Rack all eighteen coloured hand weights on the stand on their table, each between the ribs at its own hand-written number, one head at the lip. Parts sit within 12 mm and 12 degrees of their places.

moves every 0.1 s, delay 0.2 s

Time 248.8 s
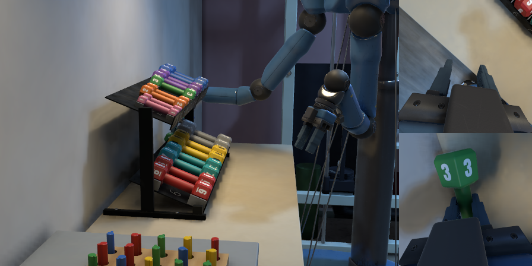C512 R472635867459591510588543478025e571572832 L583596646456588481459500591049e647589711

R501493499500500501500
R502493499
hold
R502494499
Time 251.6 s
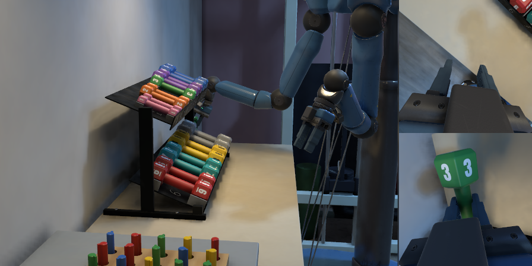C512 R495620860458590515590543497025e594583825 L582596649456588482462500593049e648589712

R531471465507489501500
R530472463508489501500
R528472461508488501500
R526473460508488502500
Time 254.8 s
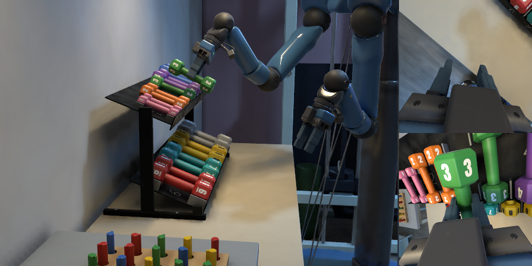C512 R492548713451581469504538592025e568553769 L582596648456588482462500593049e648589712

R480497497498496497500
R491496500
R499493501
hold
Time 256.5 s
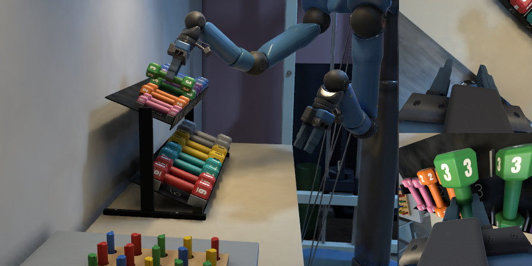C512 R476549709462584462498540592025e557539770 L582596649456588482462500593049e648589712

R499516501
R500513501
R500507501
R500504502
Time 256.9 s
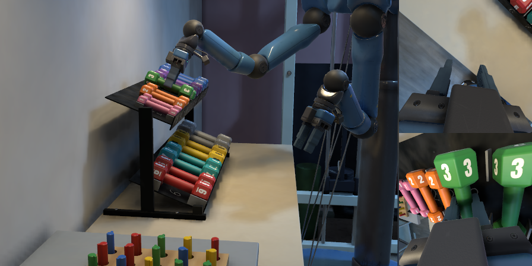C512 R474557709461584461497541591025e558542771 L582596649456588482462500593049e648589712

R501501502
hold
R502497501
hold
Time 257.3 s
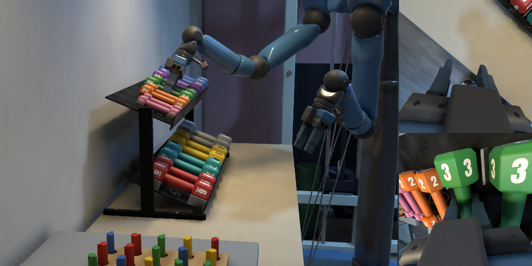C512 R474562709461584461497541591026e559544772 L582596649456588482462500593049e648589712

hold
R501500500500500500517
hold
hold
hold
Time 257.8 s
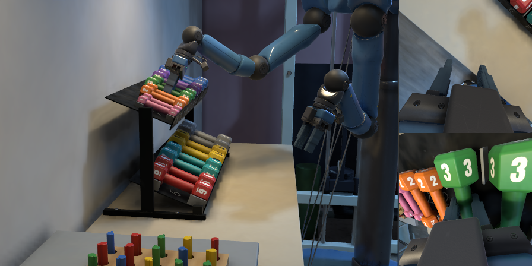C512 R474562710461584462497540591025e559543772 L582596649456588482462500593049e648589712

hold
hold
hold
hold
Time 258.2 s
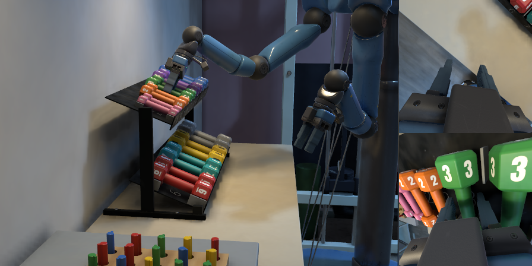C512 R474562710461584461497541591042e559543772 L582596649456588482462500593049e648589712

hold
R500500500
R500501500
hold
R500500500
hold
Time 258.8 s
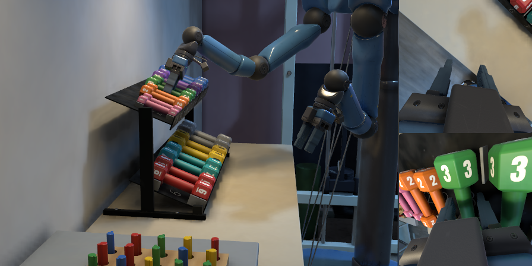C512 R474562710461584461497541591042e559544772 L582596649456588482462500593049e648589712

hold
R503494502
R506487506
R509481509
R512476511500500500540
R520476509500500502540
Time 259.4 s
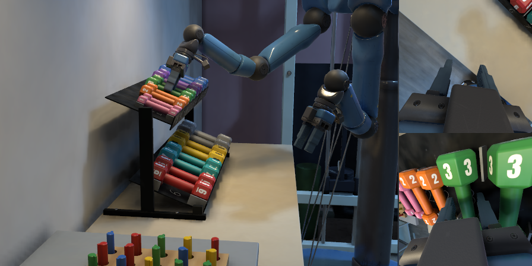C512 R475559711461584461497541591042e559544772 L582596649456588482462500593049e648589712

R527478505500500504540
R536480503501500505540
R543480503502500507539
R545481503502500507500
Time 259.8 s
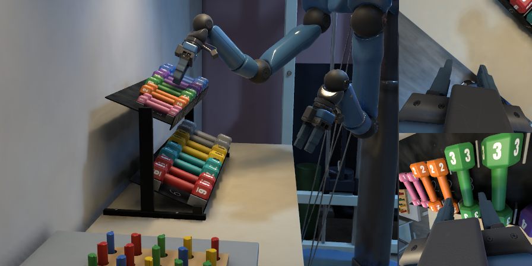C512 R483549714458582461496541591055e562548773 L582596649456588482462500593049e648589712

R542482504501500507500
R532487504501500505500
R522492502501500503500
R511496501
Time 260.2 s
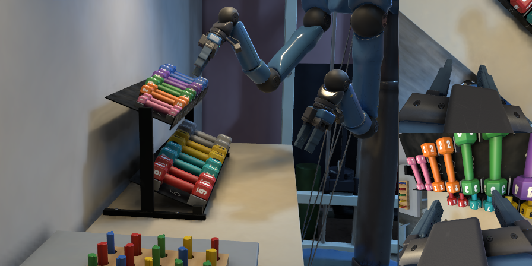C512 R502541716450578463492539592094e571557770 L583596649456588482462500593049e648589712

R503499500
R500500500500500500500
hold
hold
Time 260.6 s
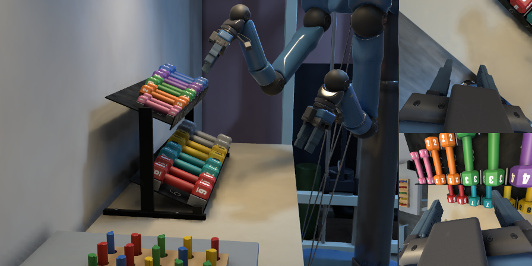C512 R508538717448577463491538592094e574558769 L582596649456588482462500593049e648589712

hold
hold
hold
hold
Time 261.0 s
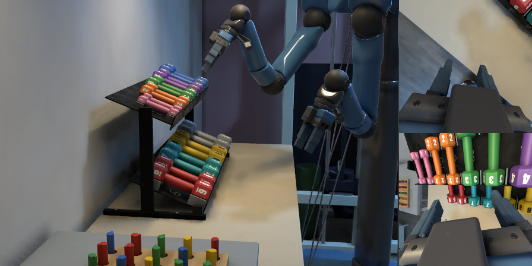C512 R508538717447577463490538592094e574558769 L582596649456588482462500593049e648589712

hold
hold
hold
hold
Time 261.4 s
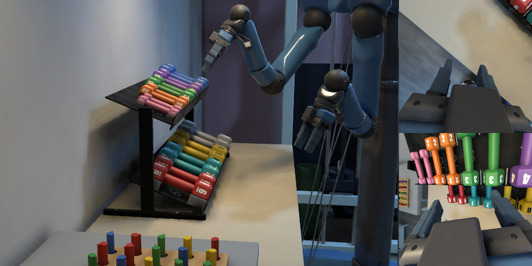C512 R508539717447577463490538592094e574558769 L582596649456588482462500593049e648589712

done
